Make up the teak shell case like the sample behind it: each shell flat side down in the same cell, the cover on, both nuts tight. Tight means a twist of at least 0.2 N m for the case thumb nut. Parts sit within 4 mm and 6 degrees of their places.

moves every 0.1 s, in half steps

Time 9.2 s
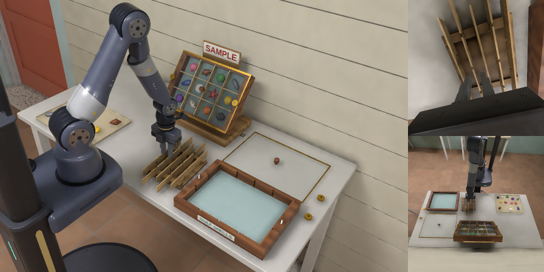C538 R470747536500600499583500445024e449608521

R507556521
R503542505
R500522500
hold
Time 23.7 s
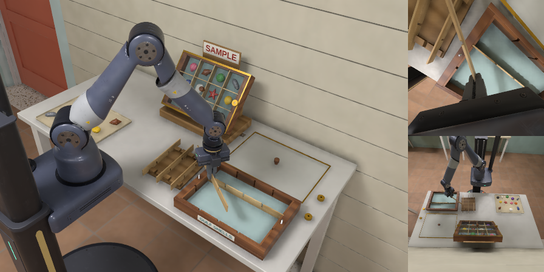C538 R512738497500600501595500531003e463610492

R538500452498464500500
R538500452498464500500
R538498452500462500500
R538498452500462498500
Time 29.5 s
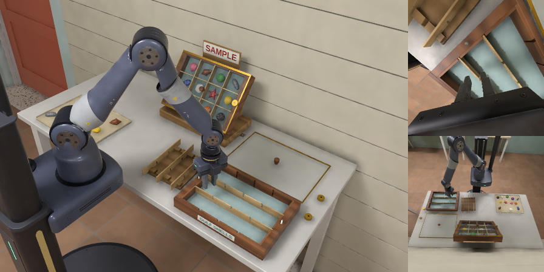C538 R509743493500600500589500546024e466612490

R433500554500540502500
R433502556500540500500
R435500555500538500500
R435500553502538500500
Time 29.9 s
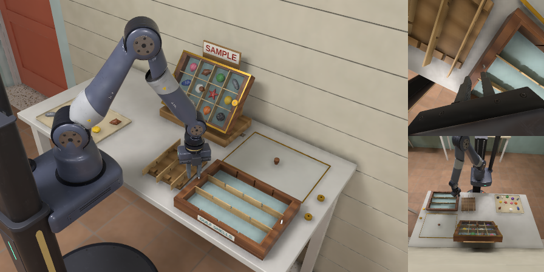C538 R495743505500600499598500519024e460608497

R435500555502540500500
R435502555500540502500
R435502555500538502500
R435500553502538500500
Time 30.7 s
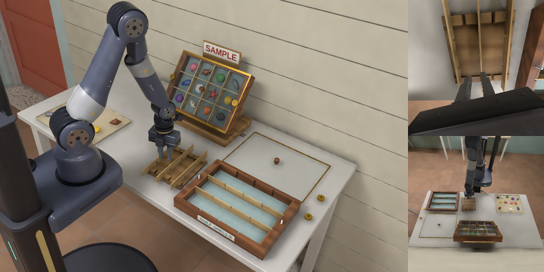C538 R467743529500600499592500461024e447604514

R442500547502534500500
R454500538502528501500
R471500524500518502500
R486500512500508502500
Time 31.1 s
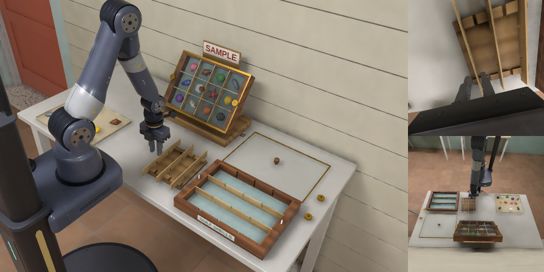C538 R459744536500600499584500446024e442604521

R495500503
hold
hold
R500500498500502500500
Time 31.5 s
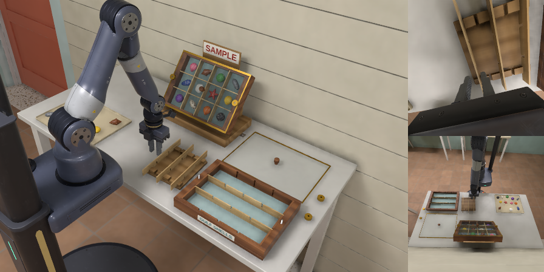C538 R458744536499600499584500445024e442604521

R500500502
R510508514
R521520528
R525538535
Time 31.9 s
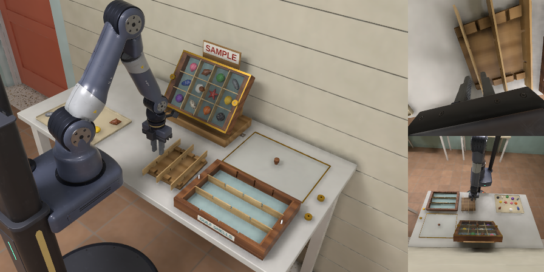C538 R461747540499600499583500445024e444606524

R525550533502500500492
R515550521
R506538507
R500520500
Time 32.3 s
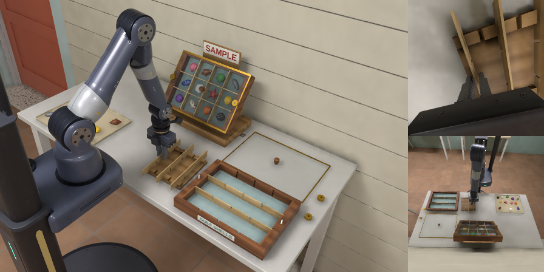C538 R464756544499600500583500445016e450615531

R500506498
hold
R500498498500500500484
hold
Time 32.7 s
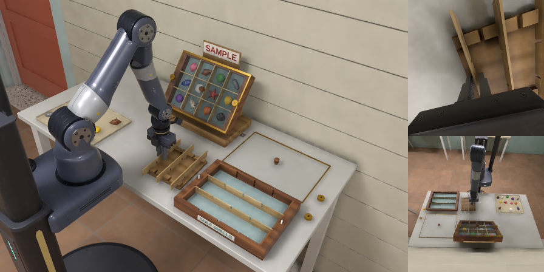C538 R464757544499600500583500445011e451615531

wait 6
R500500498
hold
hold
R500482498
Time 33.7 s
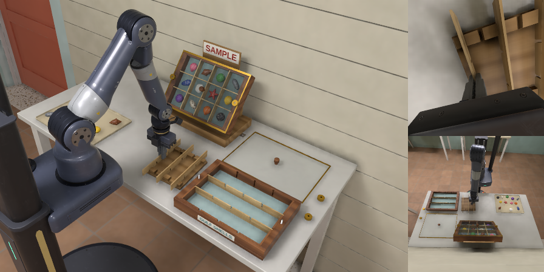C538 R464756544499600500583500445003e451615531

R501458498
R507430494
R515416486
R535432467
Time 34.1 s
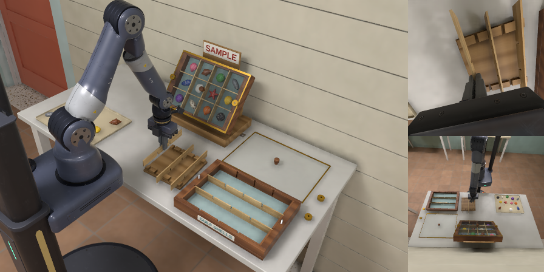C538 R467741542500600500583500445003e444606523

R559460448
R577482436500502500500
R584494432
R586500429498502499500
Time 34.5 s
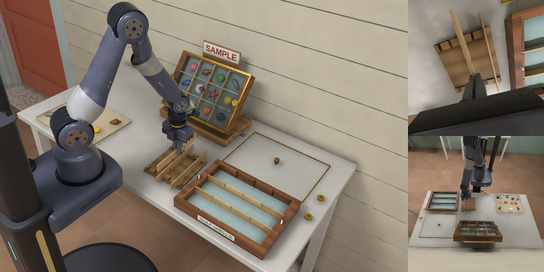C538 R483738529499600501583501444003e448603511

R587500427498502499500
R587500427500502498500
R587500427
R585500428500502498500
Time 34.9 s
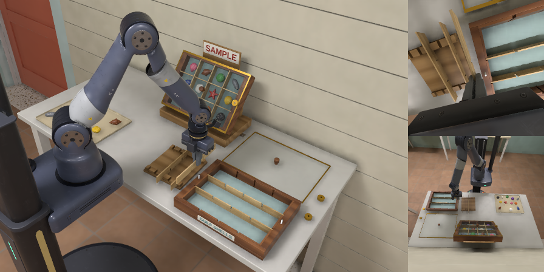C538 R502738513499600501582501443003e457607502

R583500428
R585500428498502500500
R586500429
R586500429500502498500
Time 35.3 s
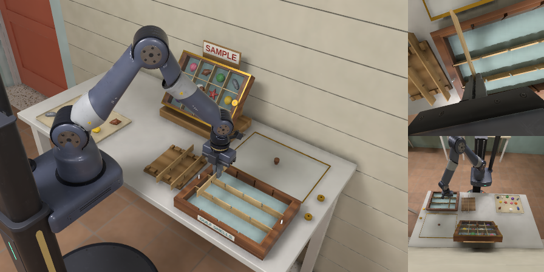C538 R520738498499600500581501442003e466613493

R586498429500502498500
R583498428
R583500428
R584500430500502498500
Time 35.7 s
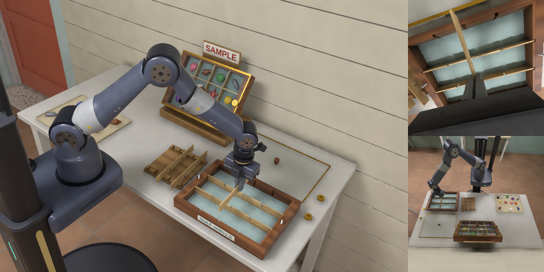C538 R539738482499600501581501441003e475622485

R580500433
R567510444500502498500
R548524459
R525530477
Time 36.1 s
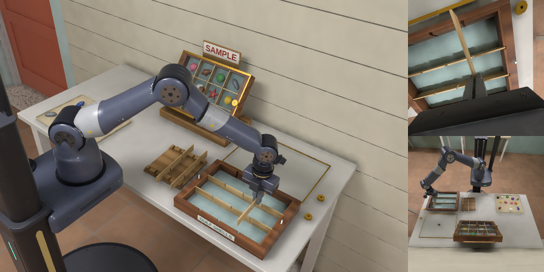C538 R552742471499600501580501440003e482633479

R508528492
R500516500
hold
hold
hold
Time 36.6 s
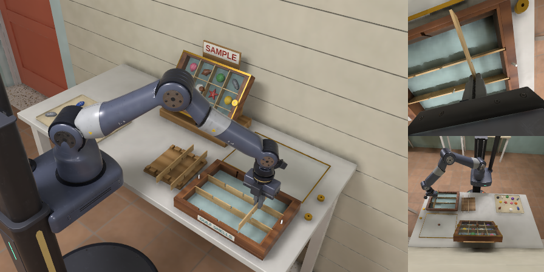C538 R552745471500600500580500440003e484637478

hold
R496498501
hold
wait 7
R498504500502500500500
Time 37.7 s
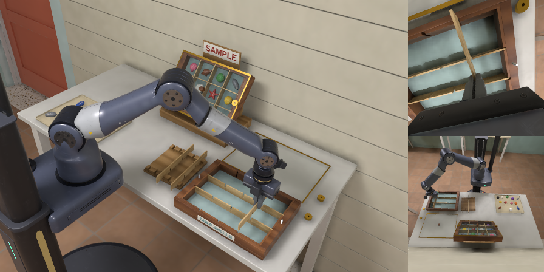C538 R552745471500600501580500440003e484636478

R499512502505500497500
R498514500
R498510500
R498506500
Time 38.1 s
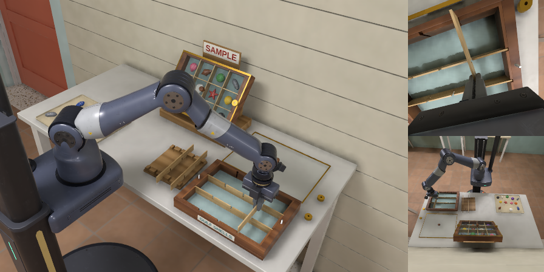C538 R552748471501600503580501440003e484638477

R498504499498500500500
R498504499497500503500
R498508500497500503500
R498518500
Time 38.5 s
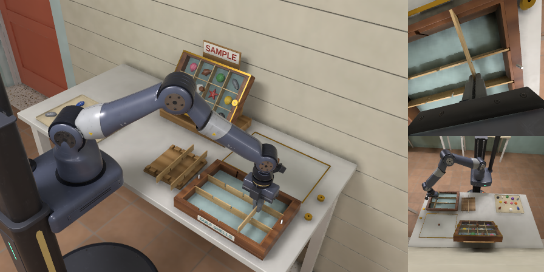C538 R552749471500600501580501440003e485639478

R498524500498500500500
R498526500
R498522500
R498516500
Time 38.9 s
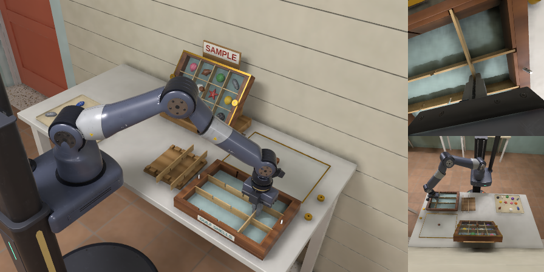C538 R552755471499600500580501440003e487643478

R500510500
hold
hold
hold
R498500500500500500513
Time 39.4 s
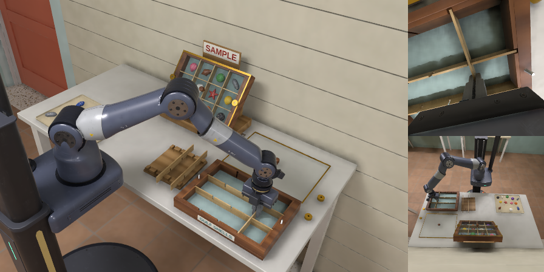C538 R552756471499600500580501440003e487644478

hold
hold
hold
R498488500
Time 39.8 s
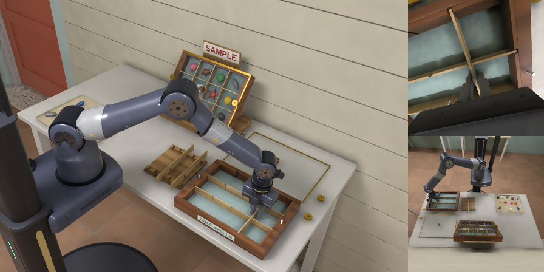C538 R552756471499600500580501440016e487644478

R498468500
R493448504
R482436511
R461444526500500500508
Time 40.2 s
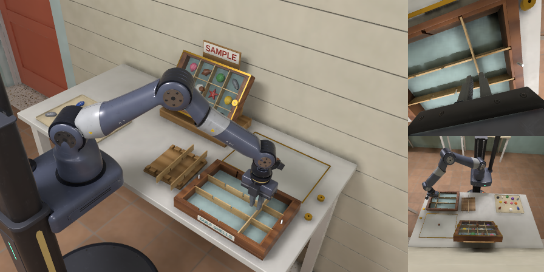C538 R550745473500600500580501440016e484636479

R437468544
R417488557500498500500
R410496559
R408500562500498500500
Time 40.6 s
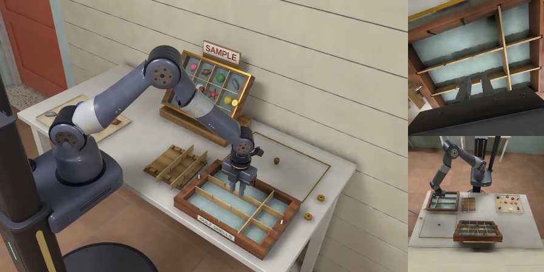C538 R532743485500600500581500441024e476623485

R409502564
R407500564500498502500
R408500562500498502500
R410500561
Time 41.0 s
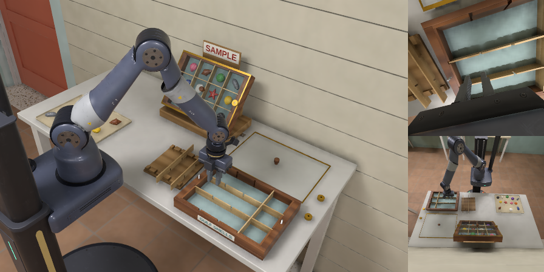C538 R512743499500600500582500442024e468614492

R411500563500498500500
R410500561
R408502562500498502500
R408502562
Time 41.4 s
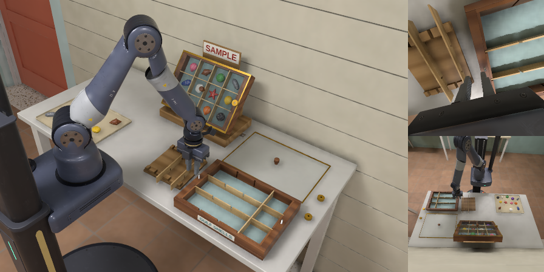C538 R493743512500600499582500443024e460609501

R409500564500498500500
R413500558
R424500552502498501500
R442502539502498501500
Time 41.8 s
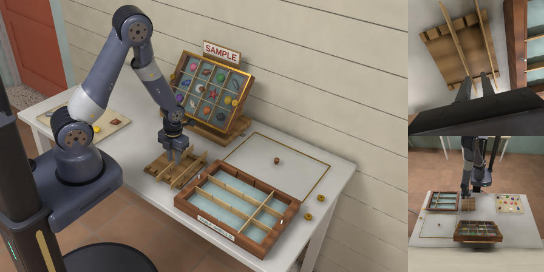C538 R476743524500600499583500444024e451605510

R466500523
R484500510
hold
hold
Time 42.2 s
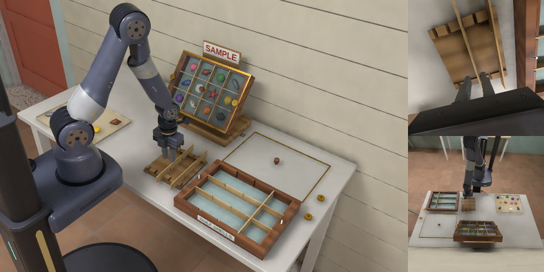C538 R473744526500600500583500445024e449605513

hold
R500498500
R500500502
R510508514
R519520528
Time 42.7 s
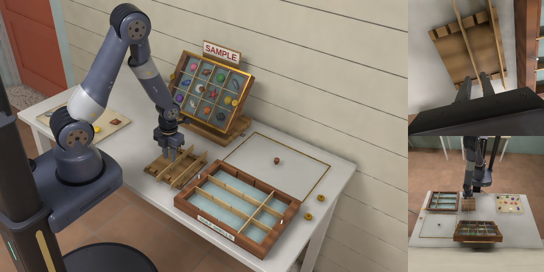C538 R473744528500600500583500445024e450606514

R526536539
R526548539500500500492
R516550525
R506542507
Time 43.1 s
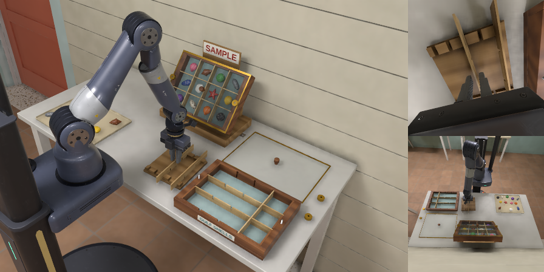C538 R478754535499600499583500444016e457614521

R500524500
hold
hold
R498498499500500500484
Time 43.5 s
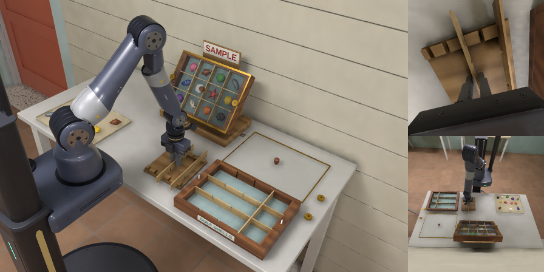C538 R478757535500600499583500444016e459617523

hold
R500498498
hold
hold
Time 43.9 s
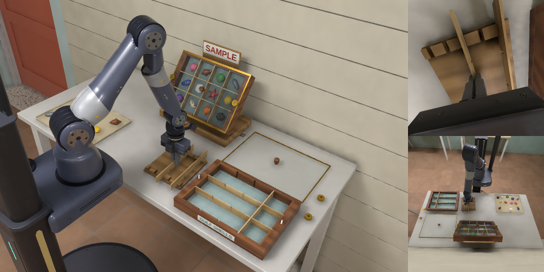C538 R478757535499600499583500444003e459617523

hold
hold
hold
R501500498
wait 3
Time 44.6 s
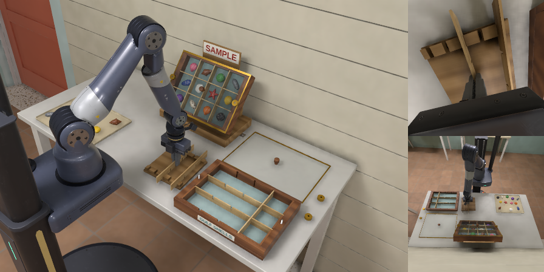C538 R479757535499600499583500445003e459617522

R500480498
R500456498
R505430495
R513416486
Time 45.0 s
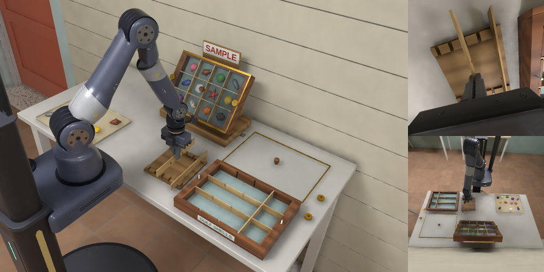C538 R480746534500600500583500445003e454610519

R535430467
R557460447500502502500
R574482434
R581494427500502500500
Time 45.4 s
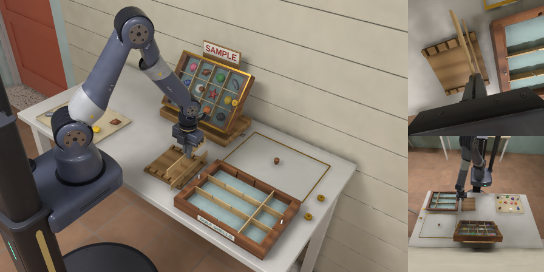C538 R492738523498600500583502444003e453605508

R582500424
R582500424500502498500
R583500426
R583500426498502499500
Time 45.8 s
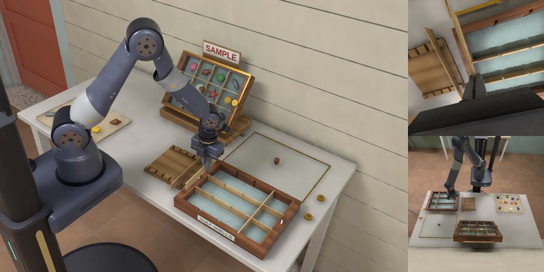C538 R510738507499600501582501443003e461610498

R582500424
R580498425500504498500
R581498427
R577502429500502500500
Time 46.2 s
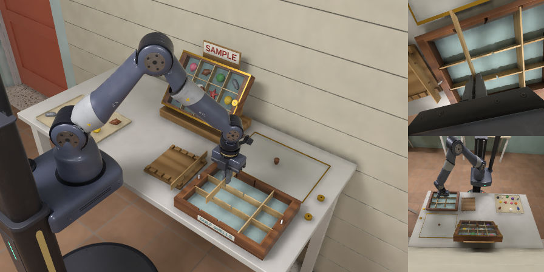C538 R528738491499600501581501441003e470616489

R564512441
R547522457
R525528477
R508528492500502498500
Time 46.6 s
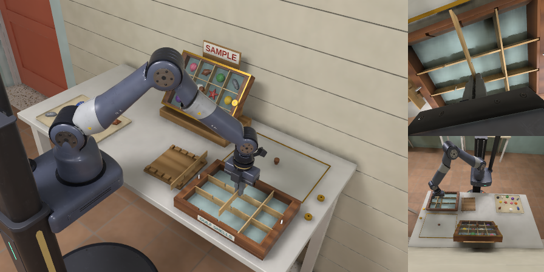C538 R537743483499600501580501441003e477624484

R500516498
R498504500
hold
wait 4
R496498501
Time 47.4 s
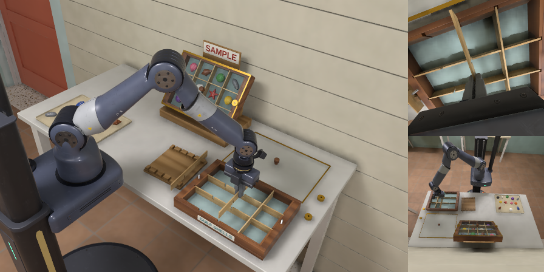C538 R537744483499600501580501440003e477626484

hold
hold
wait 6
R500506502501500498500
R499514502503500495500
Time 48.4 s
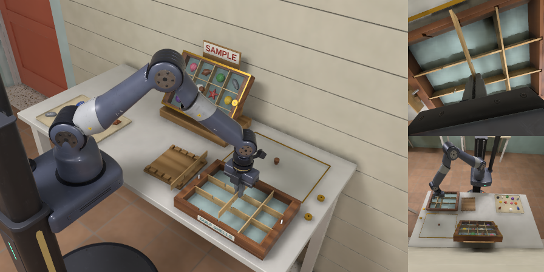C538 R537745483500600501580501440003e477626484

R498516500
R498510499
R498506499
R498504499
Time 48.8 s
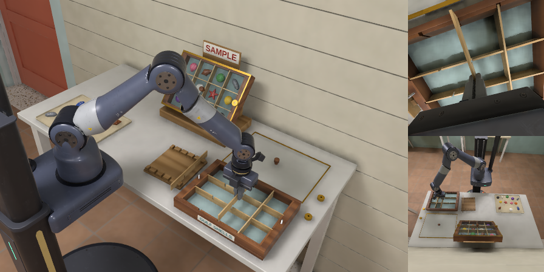C538 R536748483501600502580500440003e478627484

R498506499499500502500
R498510500495500503500
R500518500
R500524502
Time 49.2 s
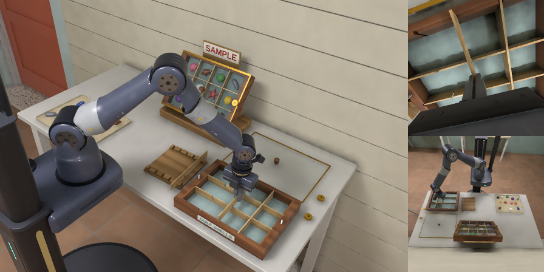C538 R536750483500600500580500440003e480629485

R498526500
R498524500500500500500
R498516500
R498508500
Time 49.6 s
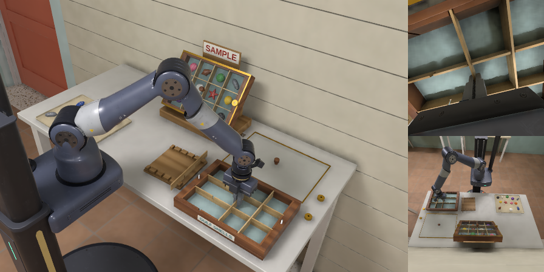C538 R536755483499600500580500440003e482632485

hold
hold
hold
R500498500500500500513
hold
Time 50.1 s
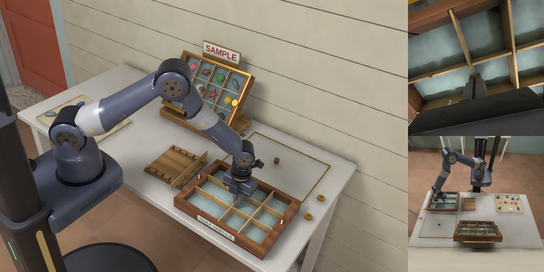C538 R536756483500600500580500440006e482632485

hold
R498500499
R498490499
R498472500
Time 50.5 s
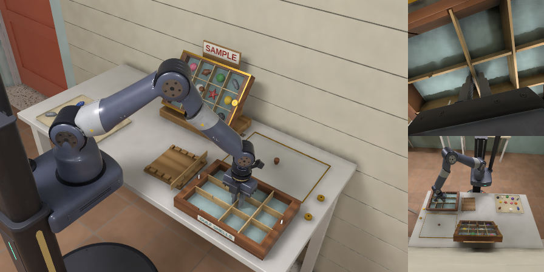C538 R536755483499600500580500440016e482632484

R493450504
R482438511
R465444523500498500508
R440468542
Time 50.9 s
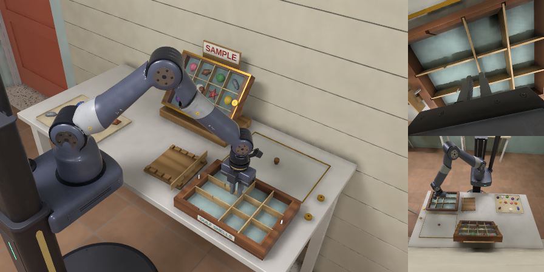C538 R533744485500600500580500441021e476623486

R421488555500498502500
R412498561500498502500
R408502562500496500500
R408502562500496500500
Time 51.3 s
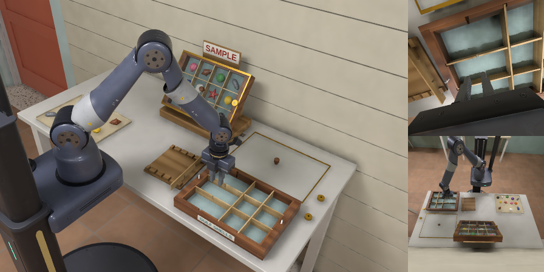C538 R515743498500600499582500442024e468614493

R410502561
R410502561500498502500
R415502556500496502500
R424500552
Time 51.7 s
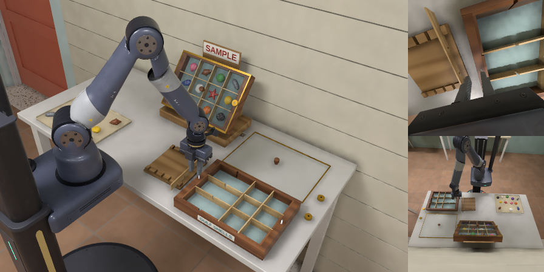C538 R496743511499600499583500444024e460609502

R442500539502498500500
R463500524
R482500511
hold
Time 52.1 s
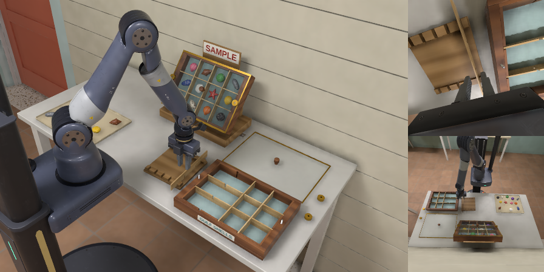C538 R487744517500600500583500445024e456607506

R498500500
hold
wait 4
R502500500
hold
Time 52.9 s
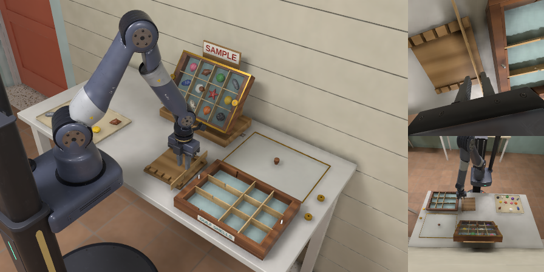C538 R487744517500600500583500445024e456607506

hold
hold
R510508514
R520520530
R524536539
